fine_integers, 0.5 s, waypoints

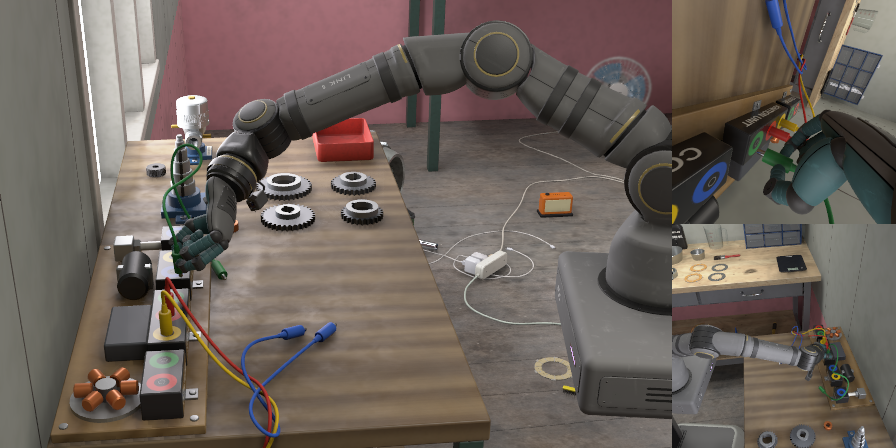R 673 113 84, 77 33 -55, -44 90 -7, 4, tips 15 26 90, 15 48 92, 5 38 53. Camera 371 1163 645, 9 -90 -43, -100 -9 0
67281,11316,8375,-5235,20910,1914,403,1454,2640,8999,1526,4842,9165,545,3762,5299

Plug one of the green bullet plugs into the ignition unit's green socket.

67549,12747,8175,-5275,20874,1930,0,1476,3011,8858,1594,4500,9003,546,3765,5290
